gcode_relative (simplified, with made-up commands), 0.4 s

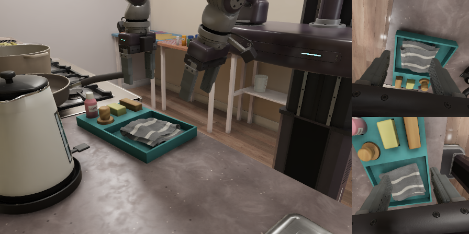R 354 -309 1060, 1 0 -100, -99 -15 -1, 70. L 321 -108 1064, 5 -30 -95, 99 15 0, 70. Base. Camera 759 354 1276, -58 -71 -41, -78 63 0

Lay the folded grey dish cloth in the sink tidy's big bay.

T1 G91 G1 X0.7 Y-1.3 Z3.5
T2 G91 G1 X0.0 Y2.8 Z3.4
